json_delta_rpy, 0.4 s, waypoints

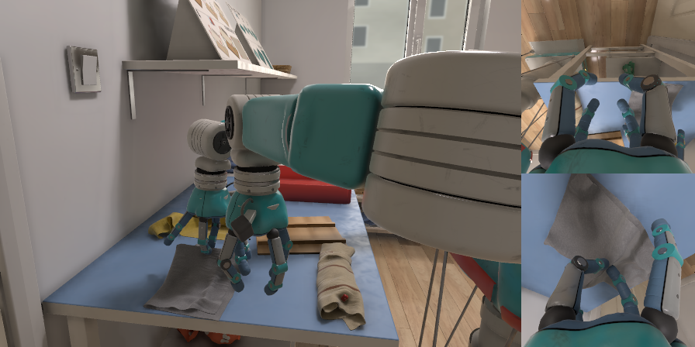R 586 21 59, 5 1 -100, 7 100 1, 0, tips 0 -7 120, 76 0 122, 0 6 119, -85 0 118. L 468 197 110, 0 0 -100, 74 67 0, 44, tips 0 29 123, 29 0 123, 0 -29 123, -29 0 123. Base. Camera 405 646 371, 12 -96 -24, -99 -13 0

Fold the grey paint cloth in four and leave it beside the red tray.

{"right": {"position": {"x": -0.5, "y": -0.1, "z": 4.0}, "rotation": {"roll": 0.0, "pitch": 0.1, "yaw": 0.0}, "thumb": {"thumb_x": 0.0, "thumb_y": 15.0, "thumb_z": -10.3}, "index": {"index_x": -0.4, "index_y": 0.0, "index_z": 0.2}, "middle": {"middle_x": 0.0, "middle_y": -20.7, "middle_z": -15.4}, "ring": {"ring_x": -0.3, "ring_y": 0.0, "ring_z": 0.2}}, "left": {"position": {"x": 0.0, "y": -0.1, "z": 0.0}, "thumb": {"thumb_x": 0.0, "thumb_y": 0.1, "thumb_z": 0.0}, "index": {"index_x": 0.5, "index_y": 0.0, "index_z": -0.1}, "middle": {"middle_x": 0.0, "middle_y": 0.1, "middle_z": 0.0}, "ring": {"ring_x": -0.4, "ring_y": 0.0, "ring_z": -0.1}}, "base": {"forward": 0.1, "left": 0.0, "turn_left": 0.0}}
